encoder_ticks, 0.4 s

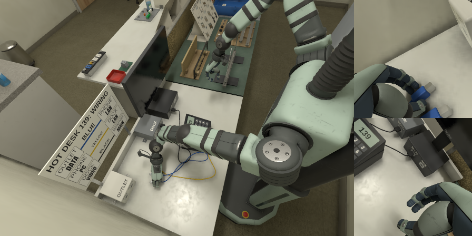R joints 140 19 12 115 13 -17 -30, 436 -200 249, -43 -7 -90, 83 36 -42, 24, tips 12 27 105, 18 64 105, 4 64 105, -8 28 56. L joints 71 2 11 35 68 -35 90, 459 391 14, 6 23 -97, 69 -71 -13, 21, tips 13 -30 103, 18 -64 105, 4 -64 105, -8 -28 56. Torso joints 808. Base. Camera 168 452 942, 37 -40 -84, -82 -56 -10
3640,2267,2183,3359,2195,1859,1706,24,12,27,105,18,64,105,4,64,105,-8,28,56,2853,2076,2176,2445,2827,1648,3072,21,13,-30,103,18,-64,105,4,-64,105,-8,-28,56,808,0,0,2048

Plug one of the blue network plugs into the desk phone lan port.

3640,2267,2183,3358,2195,1858,1706,24,13,28,105,19,64,106,4,64,106,-8,27,56,2856,2080,2182,2452,2827,1656,3074,15,12,-34,103,18,-58,105,4,-58,105,-8,-27,56,808,0,0,2048
